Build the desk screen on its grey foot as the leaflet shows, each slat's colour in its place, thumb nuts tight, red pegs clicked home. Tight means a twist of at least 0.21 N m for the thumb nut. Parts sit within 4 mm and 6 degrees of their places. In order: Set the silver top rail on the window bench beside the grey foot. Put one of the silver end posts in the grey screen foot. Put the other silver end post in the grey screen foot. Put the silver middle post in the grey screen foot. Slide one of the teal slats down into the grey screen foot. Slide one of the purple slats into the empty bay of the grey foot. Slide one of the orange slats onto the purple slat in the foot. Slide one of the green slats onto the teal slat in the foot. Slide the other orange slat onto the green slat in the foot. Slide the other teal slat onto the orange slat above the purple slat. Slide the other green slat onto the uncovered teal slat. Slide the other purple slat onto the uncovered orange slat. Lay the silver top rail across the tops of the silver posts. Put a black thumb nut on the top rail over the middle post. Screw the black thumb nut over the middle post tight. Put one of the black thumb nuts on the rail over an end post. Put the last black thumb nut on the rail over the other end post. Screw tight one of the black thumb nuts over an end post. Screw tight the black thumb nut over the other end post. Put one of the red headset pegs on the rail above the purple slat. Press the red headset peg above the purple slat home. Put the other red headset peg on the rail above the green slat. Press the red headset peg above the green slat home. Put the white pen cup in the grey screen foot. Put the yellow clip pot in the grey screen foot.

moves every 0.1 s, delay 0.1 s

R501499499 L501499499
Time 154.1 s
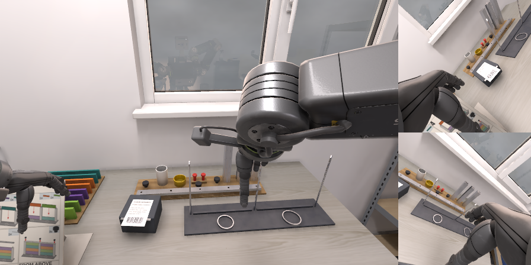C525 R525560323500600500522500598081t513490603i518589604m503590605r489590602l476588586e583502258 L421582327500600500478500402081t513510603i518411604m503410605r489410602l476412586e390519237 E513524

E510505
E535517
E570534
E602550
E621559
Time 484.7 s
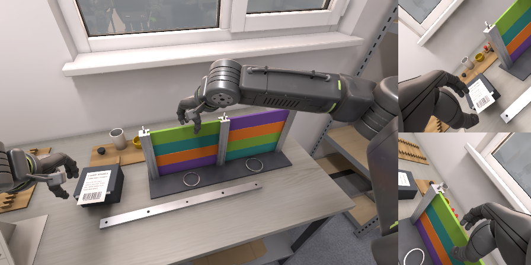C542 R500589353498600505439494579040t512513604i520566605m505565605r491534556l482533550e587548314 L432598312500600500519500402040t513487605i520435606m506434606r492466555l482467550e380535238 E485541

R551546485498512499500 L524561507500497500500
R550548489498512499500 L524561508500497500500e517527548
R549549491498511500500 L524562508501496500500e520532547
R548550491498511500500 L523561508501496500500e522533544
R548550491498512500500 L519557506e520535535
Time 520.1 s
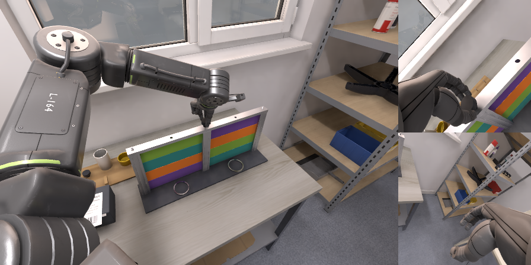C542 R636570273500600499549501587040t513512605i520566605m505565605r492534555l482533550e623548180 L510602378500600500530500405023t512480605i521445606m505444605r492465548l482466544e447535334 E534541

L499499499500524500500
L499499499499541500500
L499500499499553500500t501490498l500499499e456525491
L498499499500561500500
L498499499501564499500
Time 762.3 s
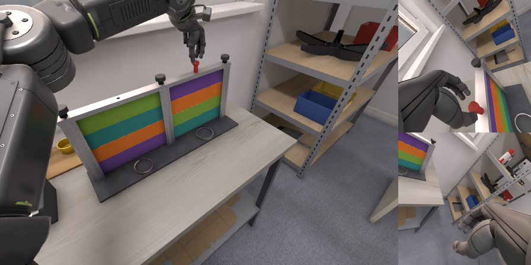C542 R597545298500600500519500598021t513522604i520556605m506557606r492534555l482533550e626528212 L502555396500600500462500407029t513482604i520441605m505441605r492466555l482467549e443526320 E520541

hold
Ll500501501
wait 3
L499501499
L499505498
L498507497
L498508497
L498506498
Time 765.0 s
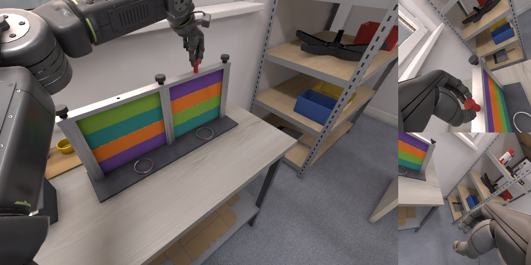C542 R597545298500600500519500598021t513522604i520556605m506557606r492534555l482533550e626528212 L502558395500600500462500407017t513478604i520449606m505449605r492466553l482467548e441527320 E520541

Lt500495499
Li499504499r500499499l500499499
Lt501494499r500499499l500499499
Lr499499498
Ll500500499
Lt500497499i500502499m500502499r500500499
L499499498t499500500i501500500m500501500r501500501l500500501
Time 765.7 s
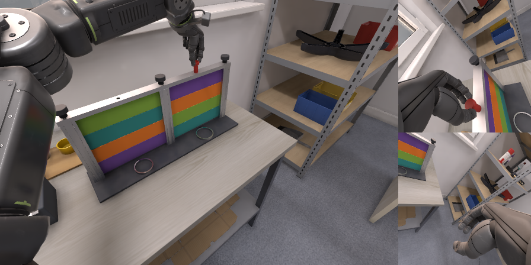C542 R597545298500600500519500598021t513522604i520556605m506557606r492534555l482533550e626528212 L502557395500600500462500407017t513479605i520449606m506449605r492465550l482466545e441526319 E520541

Lt500501500i500499500m500499500l500500501
Lt500502500i500498500m500498500r500500501
Lt500503500i499498500m500497500
Lt500503500i499497500m500497500
L499496499t500507500i500490500m500490500r500500502l500500501
L499488499t500504500r500501502l501501502
L500481499t500502500r500501503l501501502
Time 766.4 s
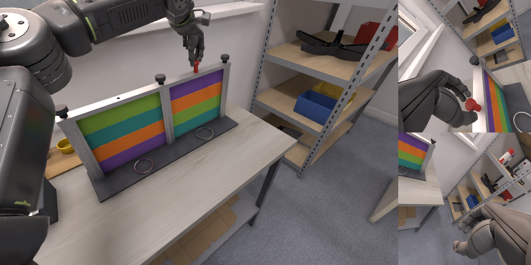C542 R597545298500600500519500598021t513522604i520556605m506557606r492534555l482533550e626528212 L502556395500600500462500407030t512484605i520441606m506442606r492465552l482466547e441526320 E520541

L500478499l501501502
L499482499t500499500e508492498
L499489499r500500502l500500502
Ll500500501
hold
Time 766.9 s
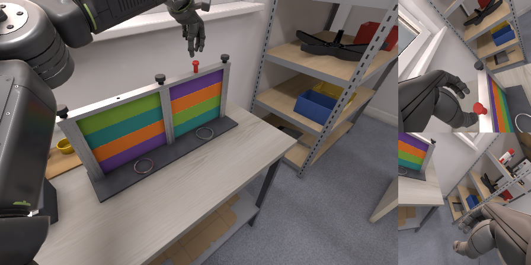C542 R597545298500600500519500598021t513522604i520556605m506557606r492534555l482533550e626528212 L502550395500600500462500407035t512484605i520437606m506437605r492466555l482467550e443524319 E520541

hold
B500500501
B502497509
B506491524
B510484541
B514478556
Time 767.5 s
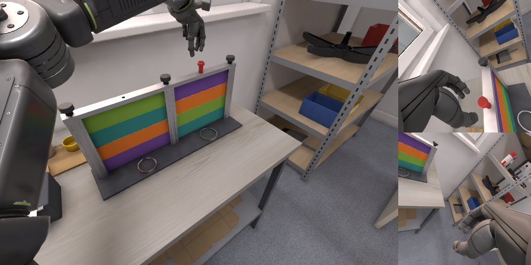C542 R598545298500600500519500598021t513522604i520556605m506557606r492534555l482533550e626528210 L502549395500600500462501407035t512484605i520437606m506437605r492466556l482467550e445523320 E520541

B516475566
L500499499 B518473571
B518473570
B517475565
B514479556
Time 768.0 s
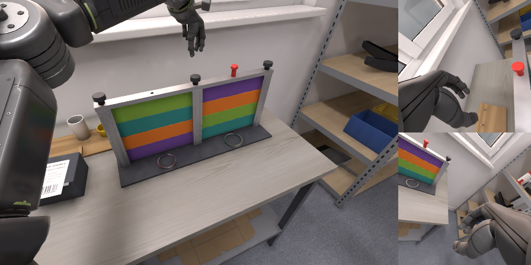C542 R597545298500600500519500598021t513522604i520556605m506557606r492534555l482533550e624528209 L502550395500600500462500407035t512484605i520437606m506437605r492466556l482467550e444523320 E520541

B510485542
B505491524
hold
hold
hold
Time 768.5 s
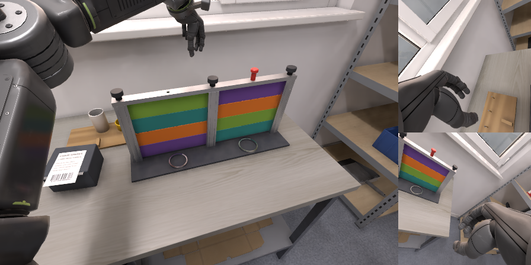C542 R597545298500600500519500598021t513522604i520556605m506557606r492534555l482533550e626528212 L502549395500600500462500407035t512484605i520437606m506437605r492466556l482467550e443523318 E520541

hold
hold
hold
hold
hold
L493505500500501500500t500498500i500502500m500502500
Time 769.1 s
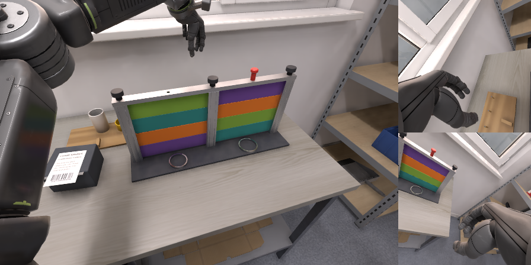C542 R597545298500600500519500598021t513522604i520556605m506557606r492534555l482533550e626528212 L502550395500600500462500407035t512484605i520437606m506437605r492466556l482467550e443523319 E520541

L486512501500503500500
L475522502500505500500m500501500
L466529503500507500500
L458536504500508500500
L453540505500509500500
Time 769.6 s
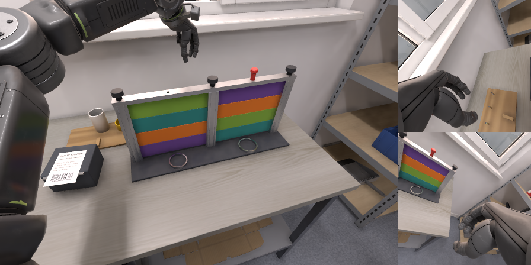C542 R597545298500600500519500598021t513522604i520556605m506557606r492534555l482533550e626528212 L496556396500600500458500409031t513483605i520439606m506439605r492466556l482467550e437527319 E520541

L450543505500509500500e465526496
L449543505500510500500e468526495
L449543505500510500500e471525493
L450544505500510500500e475524493
L450544505500510500500e479525494
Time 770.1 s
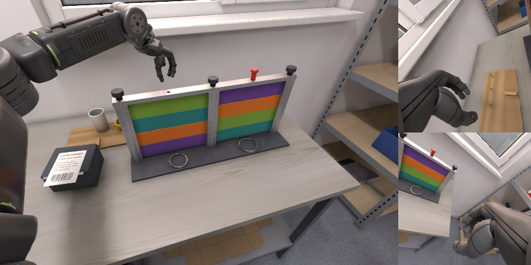C542 R598545298500600500519500598021t513522604i520556605m506557606r492534555l482533550e626528212 L476573398500600501446501416031t513483605i520439606m506439605r492466556l482467550e422538317 E520541

L450543505500509500500
L450543505500509500500
L451543505500509500500
L460543504500508501500
L470540502500506501500
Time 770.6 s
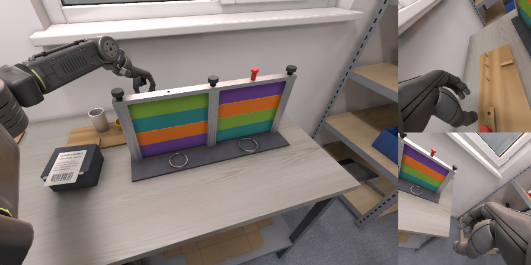C542 R598545298500600500519500598021t513522604i520556605m506557606r492534555l482533550e626528212 L455592401501600500435500424031t513483605i520439606m506439605r492466556l482467550e414548314 E520541

L484534501
L492526500
L498515499
L500506498500500500500
hold
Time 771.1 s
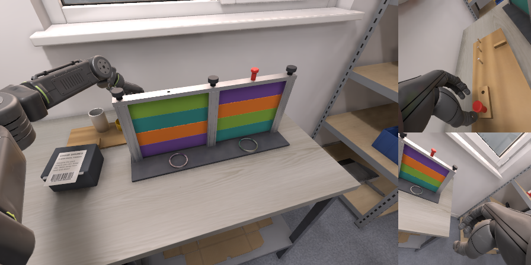C542 R598545298500600500519500598021t513522604i520556605m506557606r492534555l482533550e626528212 L447605402500600500431500428031t513483605i520439606m506439605r492466556l482467550e414555315 E520541

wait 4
L501499499
hold
hold
hold
L501505499
L501512499
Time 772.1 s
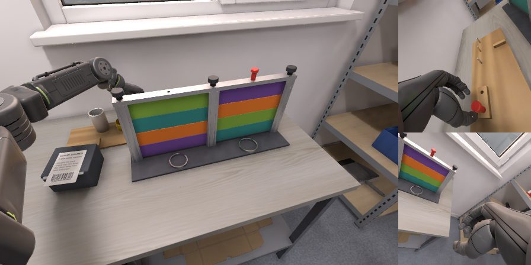C542 R598545298500600500519500598021t513522604i520556605m506557606r492534555l482533550e626528212 L447606402500600500431500428031t513483605i520439606m506439605r492466556l482467550e414555315 E520541

L501516499
L501515499
L501510499
hold
hold
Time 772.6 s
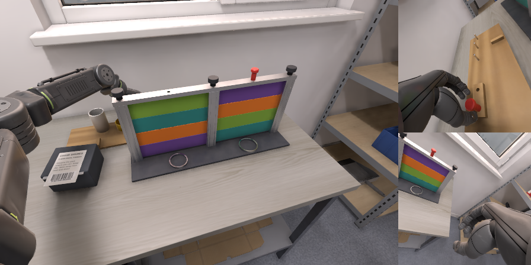C542 R598545298500600500519500598021t513522604i520556605m506557606r492534555l482533550e626528212 L448611402500600500431500428031t513483605i520439606m506439605r492466556l482467550e415558315 E520541

hold
L500500499t500497500i500505500m500503500
Lt500495500i500507500m500506500
Lt500495500i500507500
L500500498t500495500i500508500m500506500
Lt500495500i500507500m500506500
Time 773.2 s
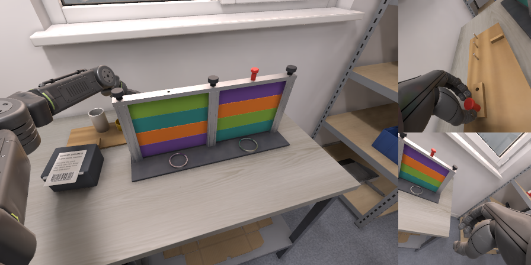C542 R598545298500600500519500598021t513522604i520556605m506557606r492534555l482533550e626528212 L448612402500600500431500428022t513479605i520445606m506443606r492466556l482467550e415558315 E520541

Lt500495500i500508500m500506500
L500499499t500500499i499502499m500506500
Lt501495499i499505498m500502499
Lt501489497i498506497m499503498r500500498l500500499
Lt502486497i499507498l500500498
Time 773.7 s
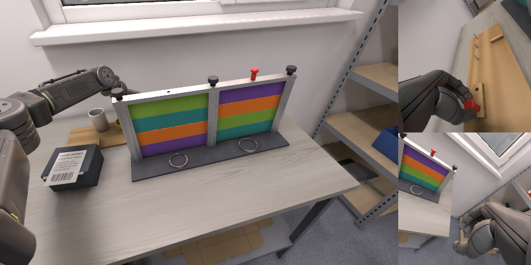C542 R598545298500600500519500598021t513522604i520556605m506557606r492534555l482533550e626528212 L448612402500600500431500428017t512479605i520449606m506449606r492466556l482467550e415558315 E520541

Lr500500497
Lm500503498l501500498
Lt501489497m500504498r500500498l501500498
hold
Lr500500498l500500498
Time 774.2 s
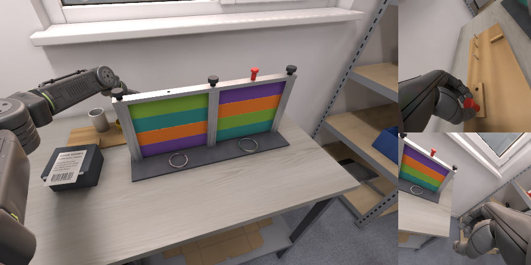C542 R598545298500600500519500598021t513522604i520556605m506557606r492534555l482533550e626528212 L448612402500600500431500428015t512477605i521449606m505448605r492466552l483467547e415558315 E520541

hold
L500495499t502489497r499500498l500500498
L500488499e500492500
L500478499r500500498l500499498
L500468498
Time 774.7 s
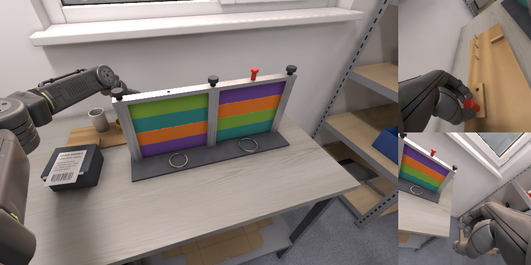C542 R598545298500600500519500598021t513522604i520556605m506557606r492534555l482533550e626528212 L448611402500600500431500428015t512477605i521449606m505448605r492467550l482467545e414557315 E520541

L504459494
L511451488500498500500r500499499l500499499
L518445481500497500500
L522442476500495499500e487475488
L524441473500495499500e489475488
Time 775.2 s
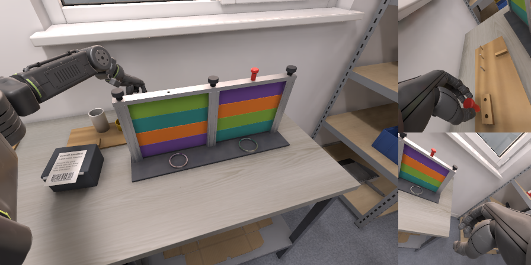C542 R598545298500600500519500598021t513522604i520556605m506557606r492534555l482533550e626528212 L451594399500600500432500427015t512477605i521449606m505448605r492466548l482466543e411550313 E520541

L526441472500495499500i498508497r499499499
L527443471499495500500
L528444470499494500500
L531447467499494500500
L534452464500493499500
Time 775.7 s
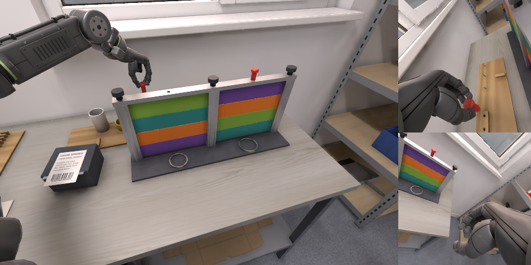C542 R598545298500600500519500598021t513522604i520556605m506557606r492534555l482533550e626528212 L461570388500600500438500422015t512477605i521450606m505448605r491465547l482465543e408540308 E520541

L538458460500492499500e503478495
L540465457499492499500
L540472458499492499500
L538481460499493499500
L529492470499494500500e507483498
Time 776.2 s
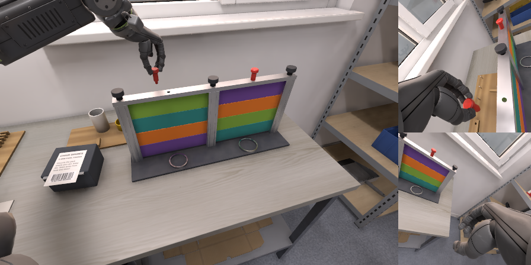C542 R598545298500600500519500598021t513522604i520556605m506557606r492534555l482533550e626528212 L477553372501600500447501415015t512477605i521450606m505448605r491465547l482465543e409532306 E520541

L517504481e503488497
L506510492
L501508497
L499504499500500499500
hold
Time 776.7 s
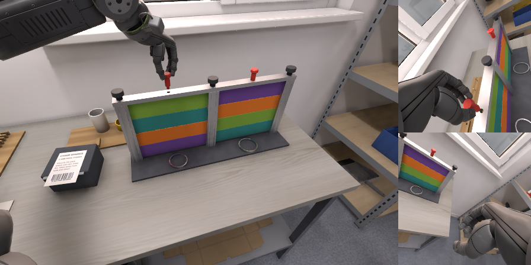C542 R598545298500600500519500598021t513522604i520556605m506557606r492534555l482533550e626528212 L484554364501600499452500412015t512477605i521450606m505448605r491465547l482465543e410528305 E520541

hold
hold
L500501499
L500502498
hold
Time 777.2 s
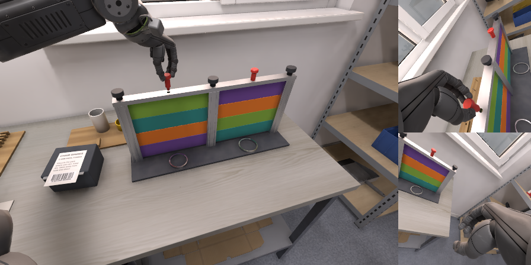C542 R598545298500600500519500598021t513522604i520556605m506557606r492534555l482533550e626528212 L484554364502600499452500412015t512477605i521450606m505448605r491465547l482465543e409528305 E520541

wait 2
L500500499
L500502499
L500503499
L500503499
L500503499
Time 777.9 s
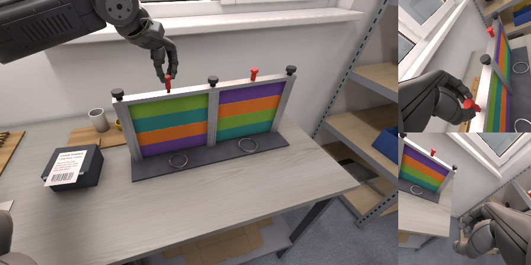C542 R598545298500600500519500598021t513522604i520556605m506557606r492534555l482533550e626528212 L484555364502600500452500412015t512477605i521450606m505448605r491465547l482465543e409529305 E520541

hold
L499502499
hold
hold
hold
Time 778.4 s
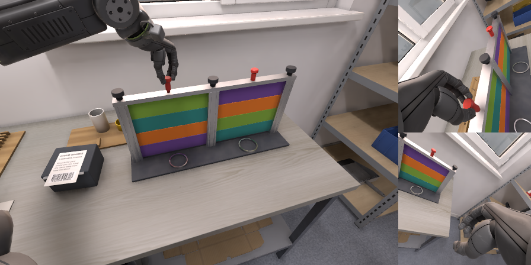C542 R598545298500600500519500598021t513522604i520556605m506557606r492534555l482533550e626528212 L484556364502600500452500412015t512477605i521450606m505449605r491465547l482465543e409529306 E520541

Lt503482495i497510497m500506498r500499500
Lt504474490i497514495m500510496
L500502499t504472489i497515494
L500504499m500511495
L500506499t504475490
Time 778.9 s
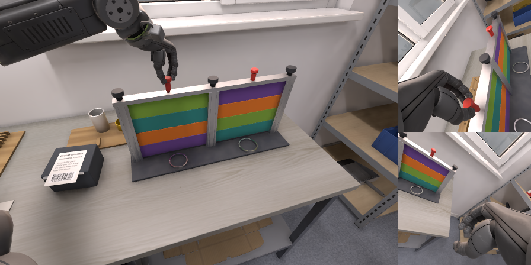C542 R598545298500600500519500598021t513522604i520556605m506557606r492534555l482533550e626528212 L484556364502600500452501412014t512475604i521450606m505449605r491464547l482465543e409529305 E520541

L499507499t504476491m499510495
L499507499t504478492i496514495m499509496
Lt504479493i497513495m499508497
Lt503480493
Li497513495
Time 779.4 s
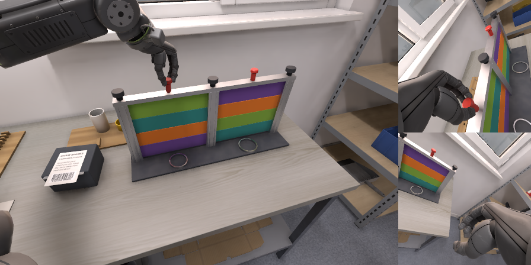C542 R598545298500600500519500598021t513522604i520556605m506557606r492534555l482533550e626528213 L485557364502600500452501412014t512476604i521450606m505449605r491464547l482465543e409530306 E520541

Lm500507497
hold
Lt502484496i498510497m500506498
L498502500t501494499i500504499m500502500
L498500500t500501500i501500500m500499500
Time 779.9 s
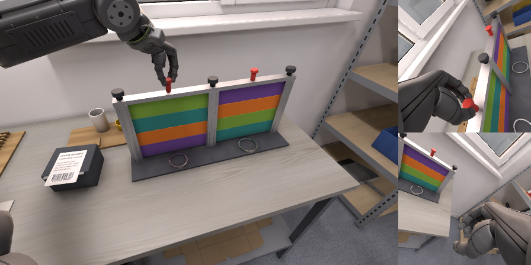C542 R598545298500600500519500598021t513522604i520556605m506557606r492534555l482533550e626528213 L485557364502600500452501412015t512476604i520450606m506449605r491464547l482465543e409530306 E520541

Li500499500m500498500
L499499500t500501500i500498500m500498500
L499495499500500501500t500501500i500497500m500497500
L499490498t500504499i500494499m500495500r500501501l500500501
L499487498501500501500i499494499r500501504l501502502
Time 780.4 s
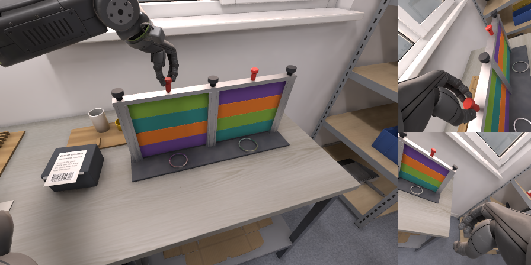C542 R598545298500600500519500598021t513522604i520556605m506557606r492534555l482533550e626528212 L484556364501600499452500412020t512479605i521447606m506446605r491464547l482465543e409530305 E520541

L499487498501500501500t500501500r500501503l500501504
L499490498t500499501r500501506l500501503
hold
Li500501500r500501504l500500501
Lt500499500i500501500r500500502l500500501
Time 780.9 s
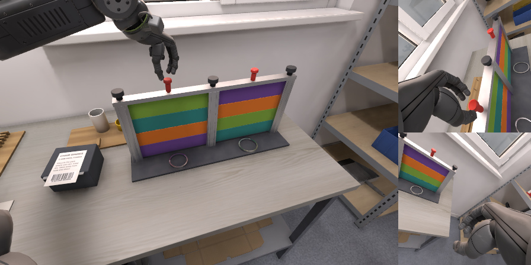C542 R598545298500600500519500598021t513522604i520556605m506557606r492534555l482533550e626528212 L484553364500600500452500412026t512480605i520441605m506442605r492466554l482467547e410528305 E520541

hold
Ll500500501
Ll501500501
Ll501500501
L499500499l500500501
Ll500500501
Ll500500501
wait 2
L501500499t500494499i500505500m500504500l500500501
hold
Lt500494500i500505500m500504501
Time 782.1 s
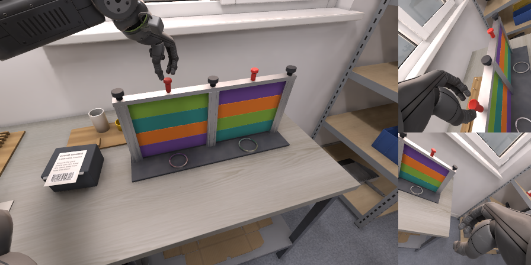C542 R598545298500600500519500598021t513522604i520556605m506557606r492534555l482533550e626528212 L484553364500600500452500412021t512477604i520444605m506444605r492466555l482467550e410528305 E520541

Li500505500m500504500
L500499499t500497500i500505500m500505500
Lt500496500i500505500m500505500
Lt500499500i500501500m500501500
Lt501488496i499505498m499505498r500500499l501500499
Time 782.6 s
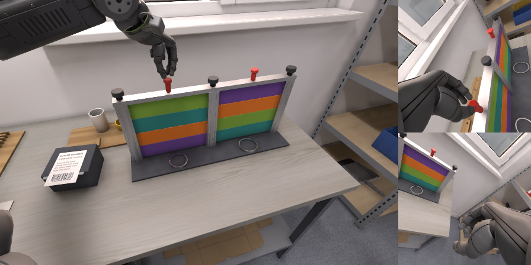C542 R598545298500600500519500598021t513522604i520556605m506557606r492534555l482533550e626528212 L484553364500600500452500412008t512471604i520452605m506451605r492466555l482467550e410528305 E520541

L500502499t500498500i500501500m500502500r500500501l501500500
L500504499t501492497i499504498m500504498r500500499
L499506499t502484493i498509497m500508496r500500498l500500498
L499507499t500502502i501499501m500500501r500500501l500501500
L499507499t500497499i500501500m500501500r500500501
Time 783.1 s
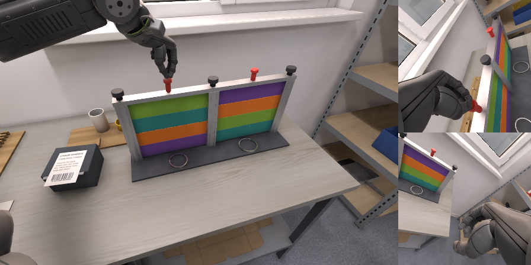C542 R598545298500600500519500598021t513522604i520556605m506557606r492534555l482533550e626528212 L484554364500600500452500412000t513462602i519456604m505456603r492466554l482467549e410529306 E520541

L499509499t500503501i501499500m500499501r500500498l500500498
L498510500499500501500t500506501i501497501m500497501r500500501l500500501
L498509500t500507502i501496502m500497502r500500501
Li501495502m500496502l500500502
Lt500501501i500498501m500499501
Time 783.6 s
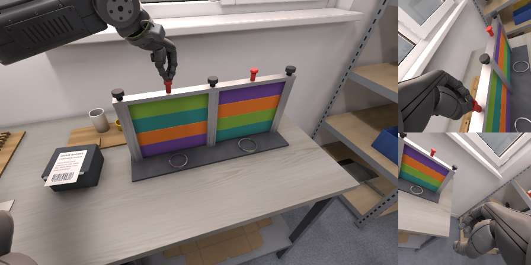C542 R598545298500600500519500598021t513522604i520556605m506557606r492534555l482533550e626528213 L484555364500600500452500412000t513465603i519456604m505455604r492466555l482468550e409530306 E520541

Lt501494498i500501499m500502499r500500498l500500498
Lt501490496i499503498m500505498l501500498
L499504500t501492497i500502499m500503499
L499499499t500503500i500495501m500495501l501500500
L499497499t500514502i501488502m500487502r500500501l500500501
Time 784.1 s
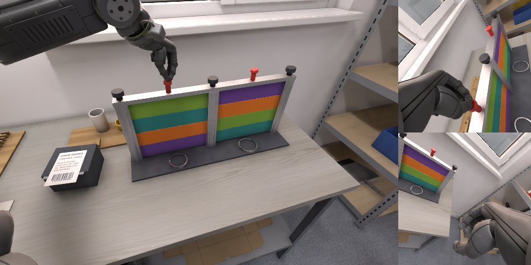C542 R598545298500600500519500598021t513522604i520556605m506557606r492534555l482533550e626528213 L484555364500600500452500412000t513463602i519456604m505456603r492466554l483467548e409529306 E520541

Lt500517502i502486502m500485502
Li501486501r500500502l500500501
L500498498i500494500r500500501l500500501
Le501496499
hold
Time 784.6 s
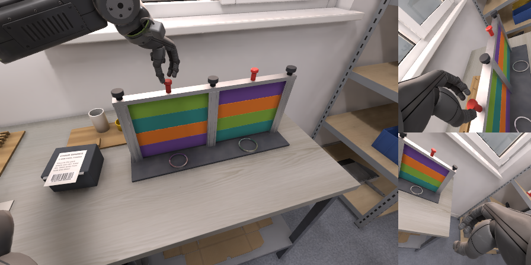C542 R598545298500600500519500598021t513522604i520556605m506557606r492534555l482533550e626528212 L484555363500600500452500412026t513479604i520440605m505441606r492466556l482467550e410529306 E520541

hold
hold
L500502499
L500505499
L500508499
L499508500
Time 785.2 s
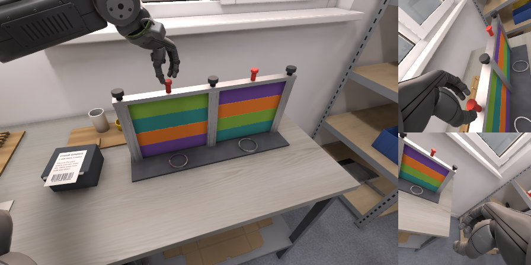C542 R598545298500600500519500598021t513522604i520556605m506557606r492534555l482533550e626528212 L484555363500600500452500412027t513480604i520440605m505441606r492466556l482467550e410528305 E520541

L499506500
hold
L500501499
hold
hold
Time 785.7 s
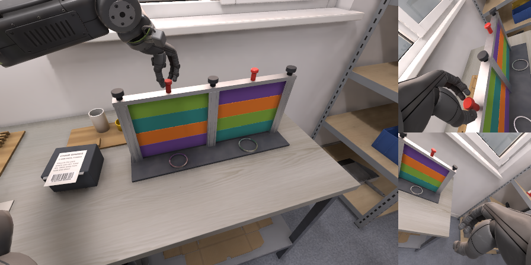C542 R598545298500600500519500598021t513522604i520556605m506557606r492534555l482533550e626528212 L484558364500600500452500412027t513480604i520440605m505441606r492466556l482467550e409529305 E520541

Lt499495500i500505500m500506500
hold
L500499498501500499500t500495500i500505500m500506500
Lt500498500i500505500m500506500
Lt500501500i500505500m500501500
L499499499500500500500i500505500m500501499
